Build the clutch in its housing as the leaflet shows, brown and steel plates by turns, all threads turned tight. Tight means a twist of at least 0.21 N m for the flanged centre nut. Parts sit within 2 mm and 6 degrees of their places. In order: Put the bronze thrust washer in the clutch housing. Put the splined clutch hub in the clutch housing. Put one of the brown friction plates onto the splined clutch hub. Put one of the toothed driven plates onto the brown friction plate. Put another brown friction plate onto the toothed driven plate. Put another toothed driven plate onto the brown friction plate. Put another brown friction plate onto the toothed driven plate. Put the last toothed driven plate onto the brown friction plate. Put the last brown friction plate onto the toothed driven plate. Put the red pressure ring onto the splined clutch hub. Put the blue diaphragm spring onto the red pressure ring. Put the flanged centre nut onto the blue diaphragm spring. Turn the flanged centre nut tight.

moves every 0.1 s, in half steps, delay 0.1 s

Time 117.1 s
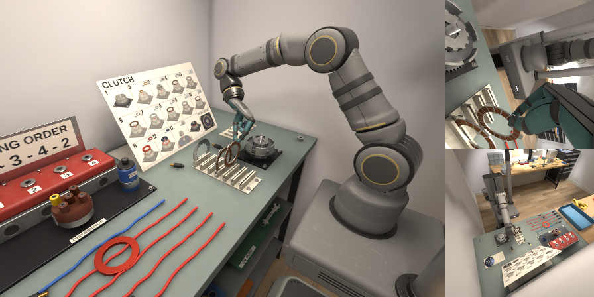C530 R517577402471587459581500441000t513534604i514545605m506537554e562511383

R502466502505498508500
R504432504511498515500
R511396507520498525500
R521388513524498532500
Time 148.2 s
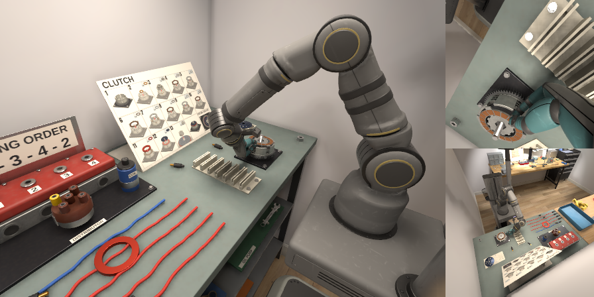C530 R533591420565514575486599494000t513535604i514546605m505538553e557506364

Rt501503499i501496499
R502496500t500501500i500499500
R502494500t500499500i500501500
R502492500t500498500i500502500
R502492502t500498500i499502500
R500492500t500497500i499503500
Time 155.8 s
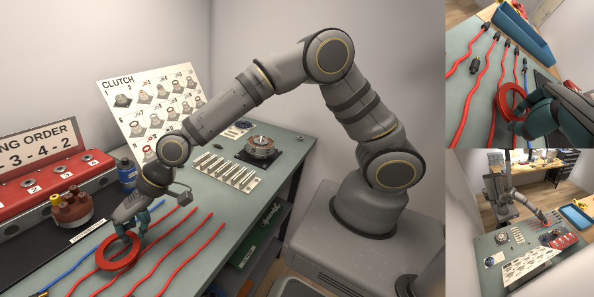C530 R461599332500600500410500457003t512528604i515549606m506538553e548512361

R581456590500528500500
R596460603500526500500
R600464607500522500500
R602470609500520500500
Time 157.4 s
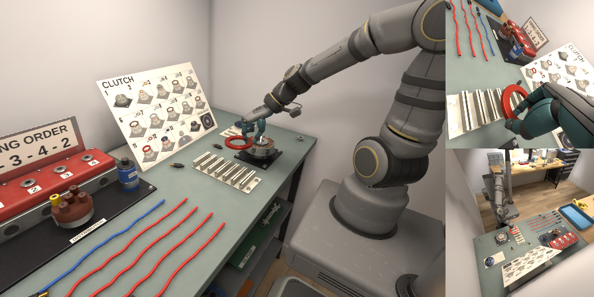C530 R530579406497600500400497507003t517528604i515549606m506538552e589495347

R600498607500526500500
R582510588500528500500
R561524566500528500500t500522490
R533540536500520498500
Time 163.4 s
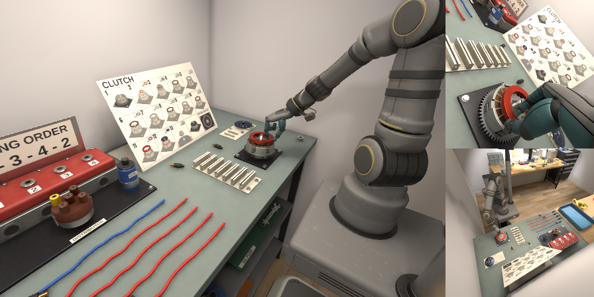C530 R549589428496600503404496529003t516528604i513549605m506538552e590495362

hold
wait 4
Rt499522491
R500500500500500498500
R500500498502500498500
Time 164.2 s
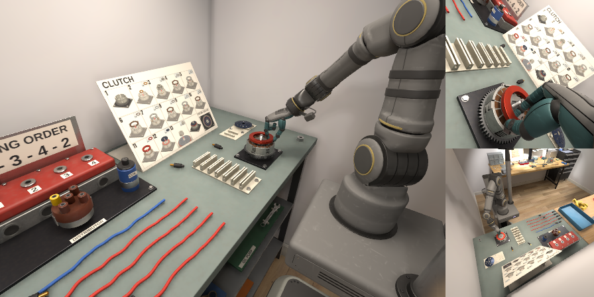C530 R549589428496600503404496529003t516528604i513549605m506538552e590495362

R498500496502500496500
R496498494502500496500
R496498496502500496500
R498500496504500498500
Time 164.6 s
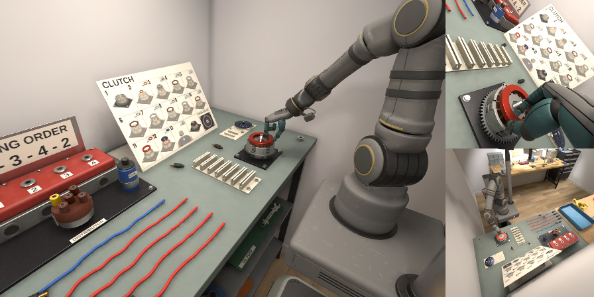C530 R549589427499600504404498529003t513528604i513549606m506538552e590495360

R500500496504500498500
Rt503521492
hold
hold
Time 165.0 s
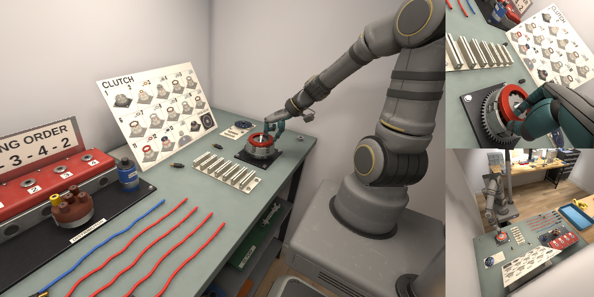C530 R549589426500600506404499529003t512528604i513549606m506538552e590495359

R500500506494500502500
R501502508490502503500
R501502510i504478490
R501502510
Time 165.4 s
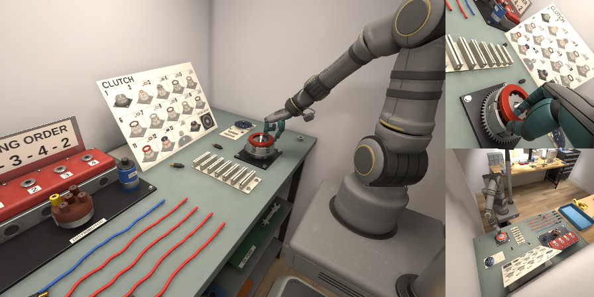C530 R549589427499600503404499529003t512528604i513549606m506538552e590495360

R503502508
hold
R500502500
R498500496t503519492i503478490
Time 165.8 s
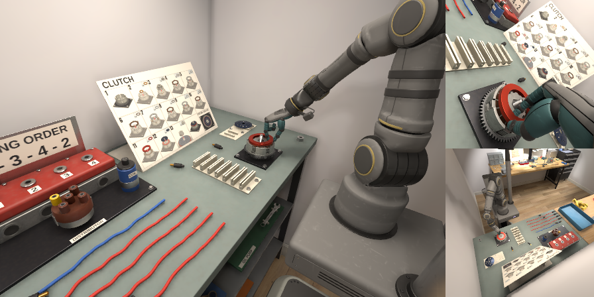C530 R549590428499600501405499530003t512528604i514549606m506538552e590495362

R496500494
R498500494
R498500498
R500500504t503521492i503477489
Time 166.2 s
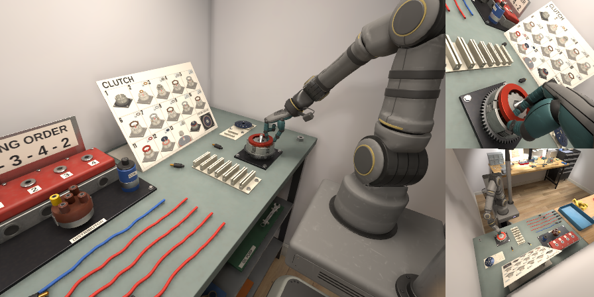C530 R549590427499600501405499530003t513528604i514549606m506538552e590495362

hold
R500502504t503522491
hold
hold
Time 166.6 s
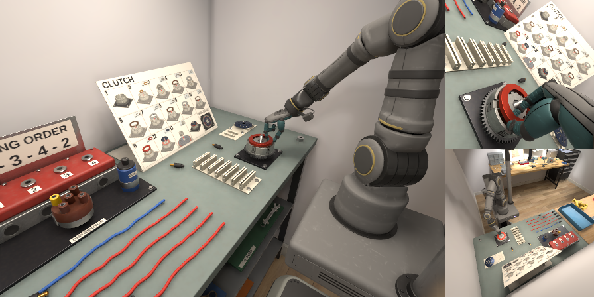C530 R549590428499600501405499530003t513528604i514549606m506538552e590495362

hold
hold
Rt502515495i502483493
Rt501505499i501495499
Rt500499500i501501500
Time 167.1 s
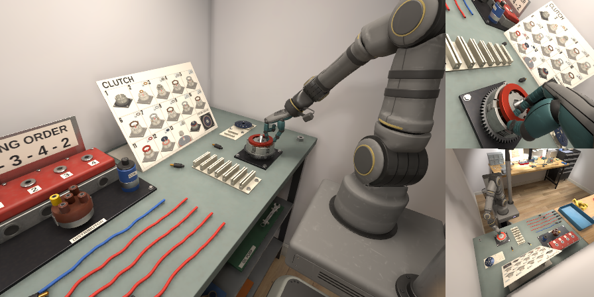C530 R549590428499600501405499530003t513528604i514549606m506538552e590495362

Rt500499500i501501500
Rt500498500i500502500
Rt500498500i500502500
Rt500497500i500503500
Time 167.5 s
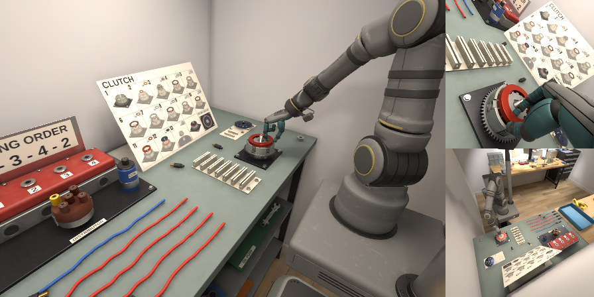C530 R549590428499600501405499530007t513525604i514552606m506538552e590495362

Rt500499500i499503499m500499504
Rm500499505
Rm500500505
Rm500501503
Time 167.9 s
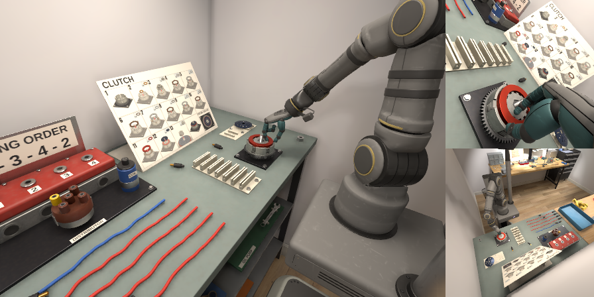C530 R549590428499600501405499530009t513524604i513554605m506537555e590495362

R500500500m500500502
R502500500
Rm499500501
R500496500m499500502
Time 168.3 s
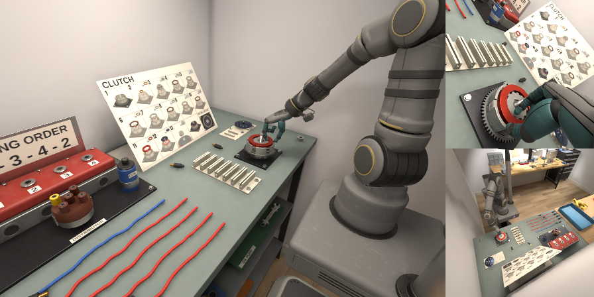C530 R549590427499600502405499530010t513524604i513555605m506537559e590495362

R500480500
R500464500
R500456502m500500501
R500458502i500499500m500500501
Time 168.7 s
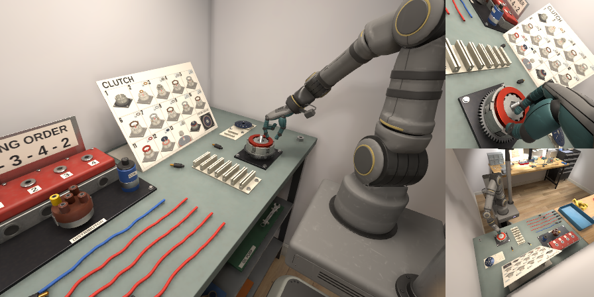C530 R550586427499600502405499530010t513524604i513555605m505537560e590495360

R498472502
Rm500500501
hold
hold
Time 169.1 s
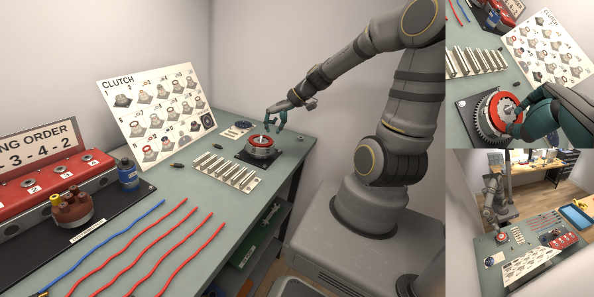C530 R549581427499600501405499530009t513524604i513555605m505537562e590495357

Ri499501500m500499501
Rt500496501i499506501
Rt500485502i499518502
Rt500473501i500525501
Rt500471498i500525498
Rt501479497i501518497
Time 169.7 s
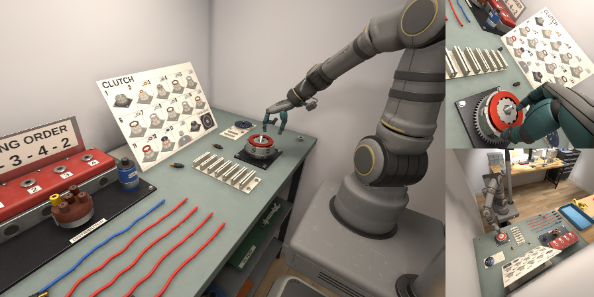C530 R549581427499600501405499530030t512511606i512571607m505536562e590495357

hold
hold
Rt500498499
hold
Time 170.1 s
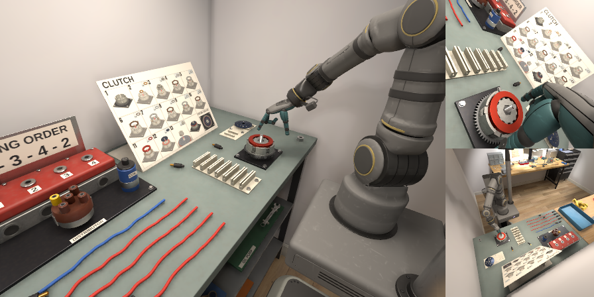C530 R549581427499600501405499530059t513491604i513588604m505536562e590495357

R500498504t500506501i500493501
R496488524500510502500t500510499i500487495
R490478551500520502500t500513494i500485489
R480480588500526504500t500514487i500488487
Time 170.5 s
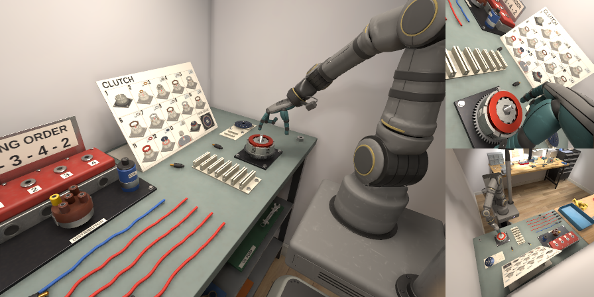C530 R549581429499600501405498531051t513495604i513581604m505536562e590495357

R474490614500526504500t499511488i500491491
R469502633502524504500t500509492i500497496
R470510637502522502500t499503497i500497499
R470520637502522502500t500501499i500498500e490546607
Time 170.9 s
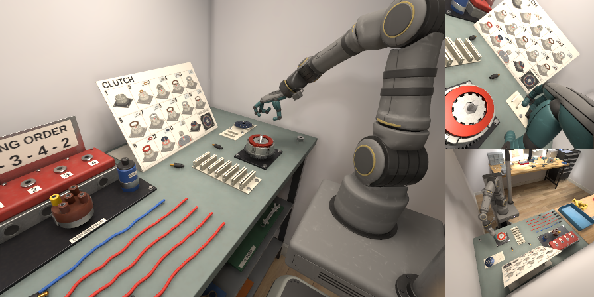C530 R545578447497600502411497546029t513510592i513567591m505536562e589497370

R469526635502522502500t500502499i501495499m500500499
R471534632504524504500t500501500i500499500m500501500
R473540624504524504500t500502500i500498500m500501500
R477544598504524504500i499501501
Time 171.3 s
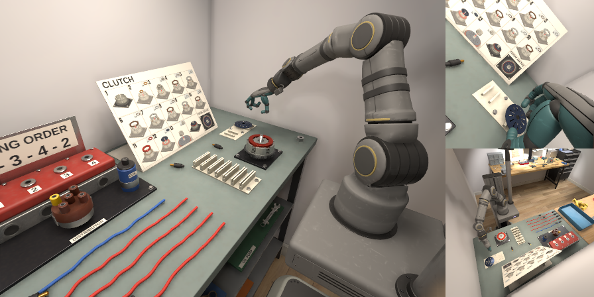C530 R540583471496600502418496557025t513513590i514564591m505537562e586507389

R483544567502522502500i500501500
R491530537502516502500m500499500
Ri500501500
hold
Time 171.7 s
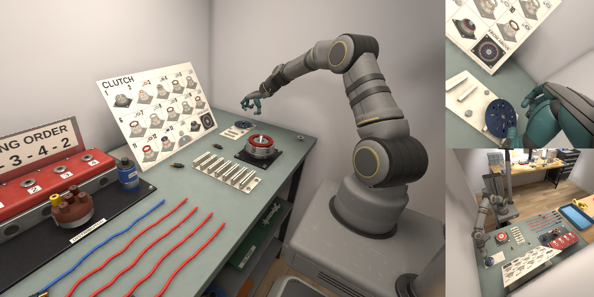C530 R537590485495600504427494568024t513514591i513565591m505537562e582516398

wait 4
R500500498
hold
hold
hold
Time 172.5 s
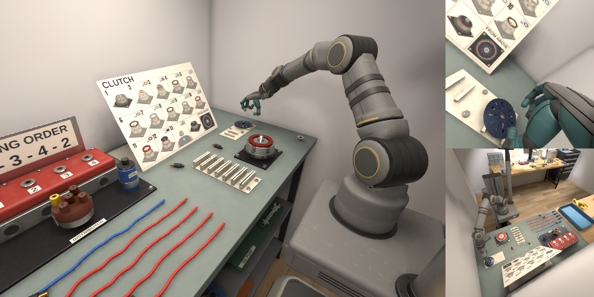C530 R536591486495600505428493569024t513514591i513565591m505536562e582516399

R498524502
R498550502
R498564502
R500558502
R500544502
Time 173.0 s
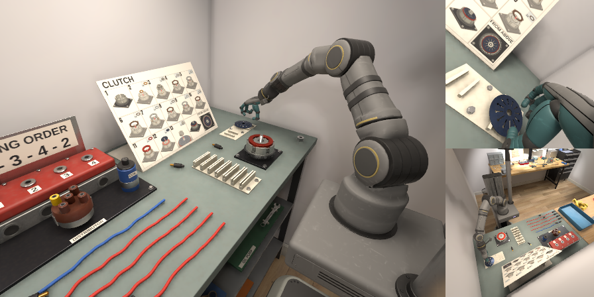C530 R536598486495600504427493569024t513514591i513565591m505536562e582519401

R498534502
R498526500
R498522500
R500514500
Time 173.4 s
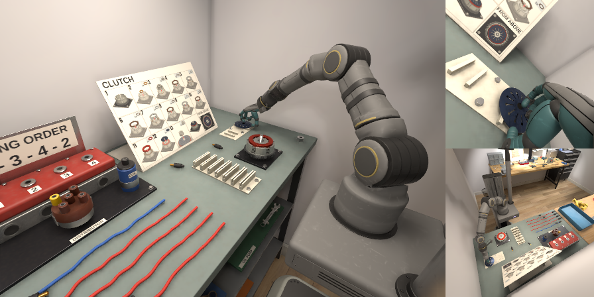C530 R536604486495600504428493569024t513514591i513565591m505536562e582522404

hold
hold
Rt500502500i500497500
Rt501508500i501492500
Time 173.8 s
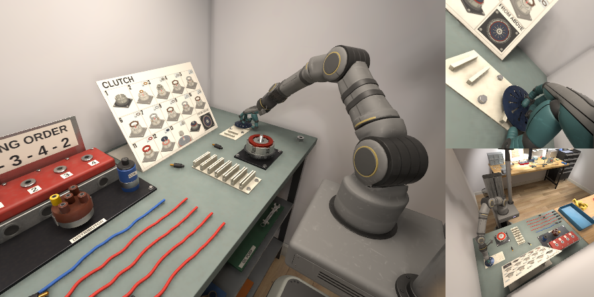C530 R536607486495600505428493569024t513514591i513565591m505536562e583523404

Rt501511500i501488500
Ri500502500
Rt500499500i500500499
Rt500499499i501497498m500500498
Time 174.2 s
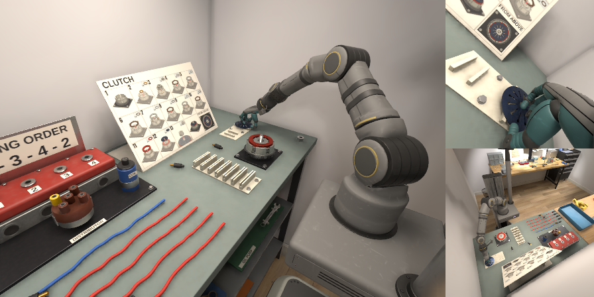C530 R536606486495600505428493569016t514520591i514562592m505536562e583523404

Rt500497499i501494498m500500497
Rt500501499i501494499
R500498500t500503499m500500497
R500480500
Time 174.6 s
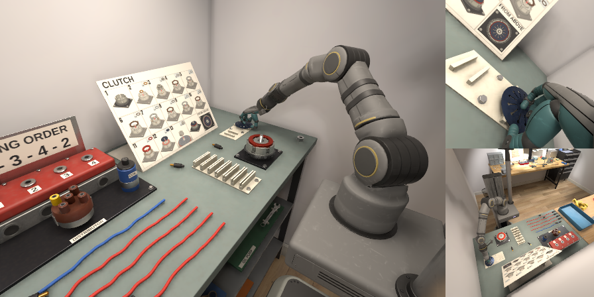C530 R536606486495600505428493569017t514518590i514559591m505536560e583523404

R500462500m500500497
R498464500
Rt500504499i500495499m500500498
R498494500
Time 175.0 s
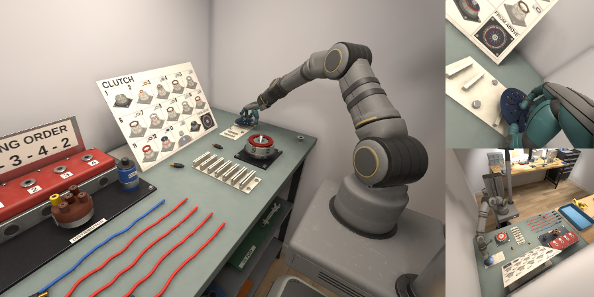C530 R536601486495600505428493569017t514518590i514559591m505536556e582521403

Rm500500498
hold
R502494496502498500500
R502476478502490500500i501495498m500501498
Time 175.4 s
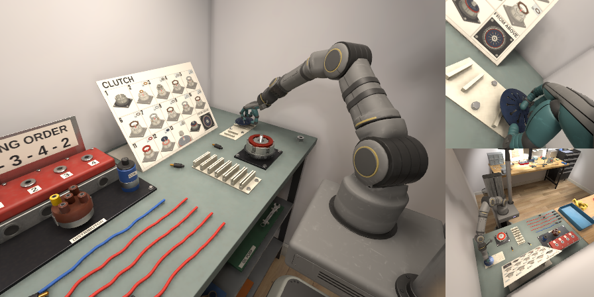C530 R536601486495600505428493569017t514518591i514559592m505536555e582520402

R507452451500480502500
R512440415500474502500
R518438388500474502500
R523444368500476502500
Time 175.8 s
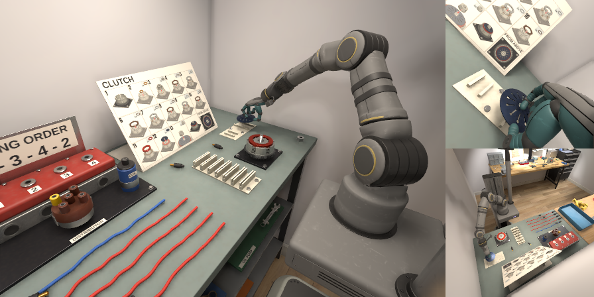C530 R537595479494600505421492561017t514518591i514559592m505537553e586514397

R524450362500476500500
R524460358500476500500
R524468358498476500500
R524480358498474502500
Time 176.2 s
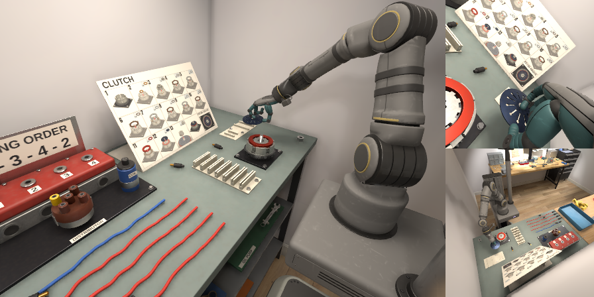C530 R542584451492600505412491547017t514518591i514559592m505537553e592501379

R523492368498472502500
R515514405498474502500
R508530445498478502500
R504528478
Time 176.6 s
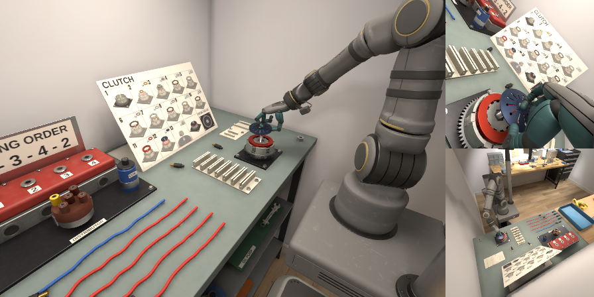C530 R545584430490599504406490533017t514518591i514559592m505537553e591495361

hold
hold
hold
hold
R500502502492500503500
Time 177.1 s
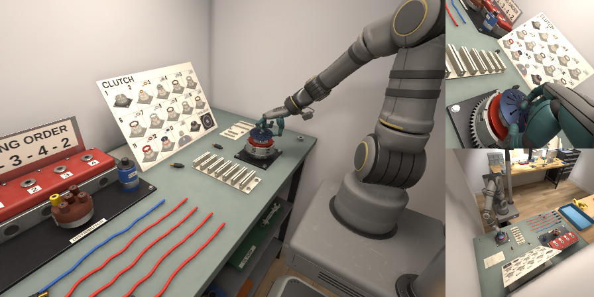C530 R546587428490599503405489529017t514518591i514559592m505537553e591495362

R502506502486500505500
R502508502482500505500
R504506502482500505500
R502504502488500505500
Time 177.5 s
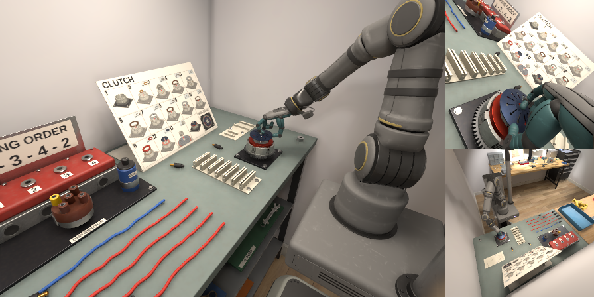C530 R546588428487599495405489530017t514518591i514559592m505537553e592496366

hold
hold
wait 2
R498498502
R498498502498500500500
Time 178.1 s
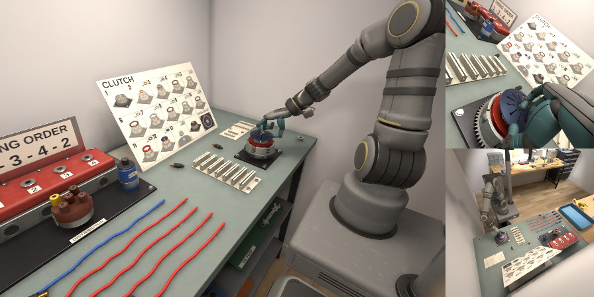C530 R546588428485599491405489531017t514518591i514559592m505537553e593497368

hold
hold
R500500500
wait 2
Rt500502499i500497499
Rt500501500i500499500
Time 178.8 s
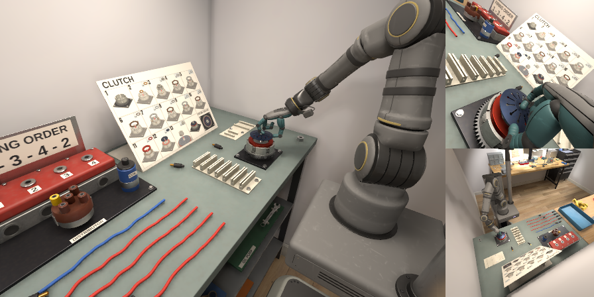C530 R546588428485598490405489531017t514518591i514559592m505537553e593497368

Rt500499500i500501500
Rt500498500i500502500
Rt500497500i500503500
Rt500496500i500504500
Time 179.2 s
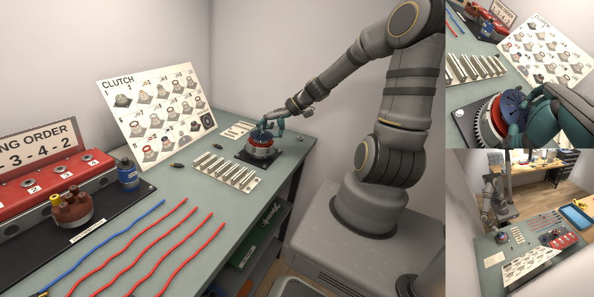C530 R546588428485598490405489531018t513518591i514560592m505537553e593497368

Rt499496500i499506500m500499504
Ri499504500m500500505
Rt500499500m500500506
Rm500500505
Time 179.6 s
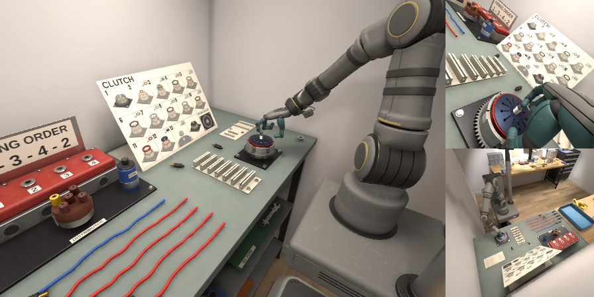C530 R546588428485598490405489531025t513513591i513566592m505537556e593497368

R500500500m500500504
R502500500m500500503
R504500500
R504500500
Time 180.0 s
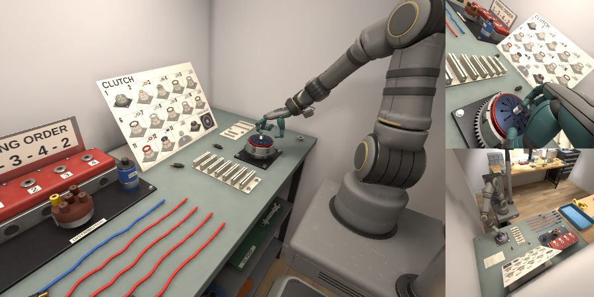C530 R546588428485598490405489531026t513513591i513566592m505537561e593497368

R504500500
hold
R500492500
R498476500
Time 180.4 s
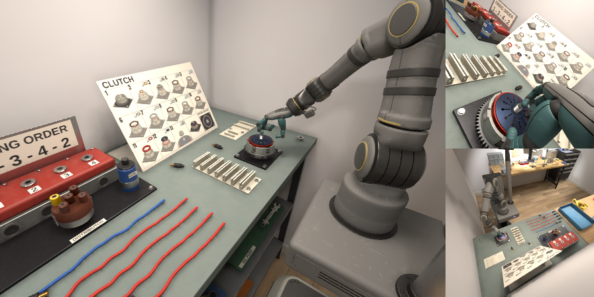C530 R547588428485598490405489531026t513513591i513566592m505537562e593497368

R498460500
R500454500
R500462502
R500478502
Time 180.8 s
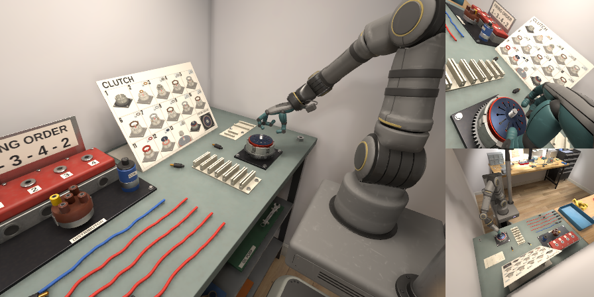C530 R547582428485598490405489531026t513513591i513566592m505537562e592496364

hold
hold
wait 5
R498502502
hold
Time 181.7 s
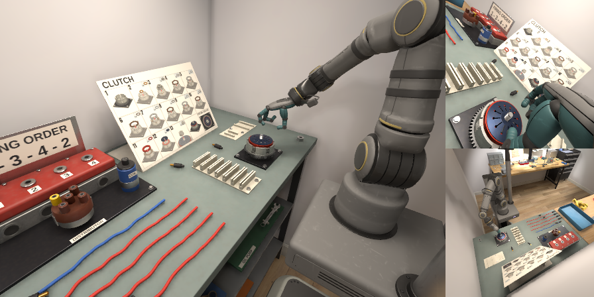C530 R547580428485598490405489531026t513513591i513566592m505537562e591495362

hold
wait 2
Rt500499503i500502504m500500504
Rt501493509i502510510m499504519
Rt501484513i503518512m499523537
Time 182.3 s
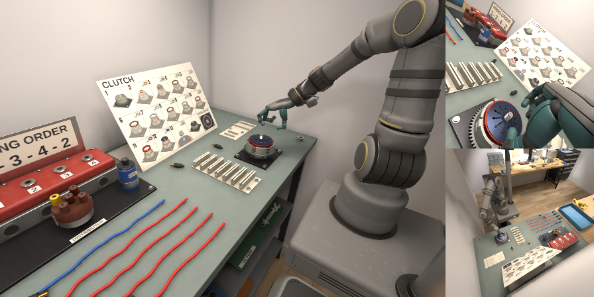C530 R547580428485598490405489531026t513513591i513567593m505537563e592495363

Rt500480509i504519507m500544537
Rt501484504i504512502m501544523
Rt499491500i503502501m501529508
Ri503501500m501517500
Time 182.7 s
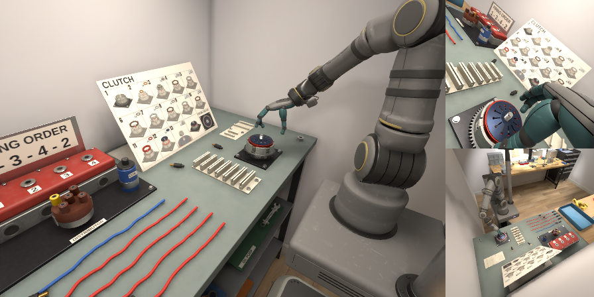C530 R547580428485598490405489531068t514496604i516587604m505565603e592495363

hold
R500498502500502500500t499503501i501496501m500497500
R504492504500512498500t499508501i501492500m500488500
R511484509500524496500t499511501i501490500m500488500
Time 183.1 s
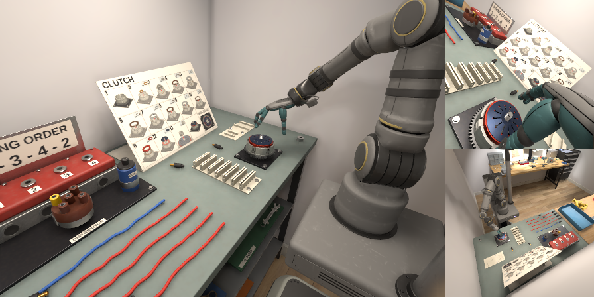C530 R547580428485598490405489531081t513490603i519586605m505589605e592495363

R528480522500540494500t500512500m500489500
R549478539499552492500t500510500i500492499m500490500
R574484559501560490500t500510500i500492500m500495500
R594492576501564488500t500505500i500496500m500495500
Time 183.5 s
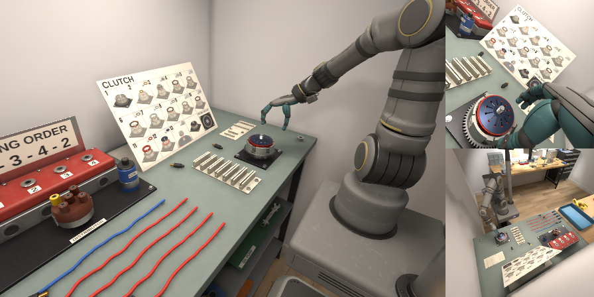C530 R552577432487599493414492551057t513504605i520574606m505573605e590495357

R606502587499564488500t500504500i500497500
R609510590499564490500t500501500i500499500m500498500
R609520589499566490500t500505499i500496499m500497499
R604528583501566488500t500500499i500499500m500499500
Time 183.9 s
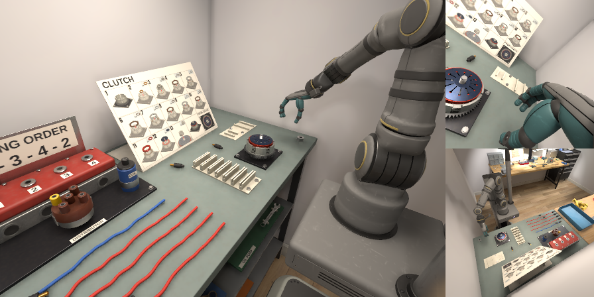C530 R570577446491600497440497580046t513510605i520569605m505568605e592495359

R585534568501562488500t500505500i500497500m500498500
R562534552501556490500t500499500i500501500m500501500
R534530534501546492500m500501500
R517524519502534494500t500498500
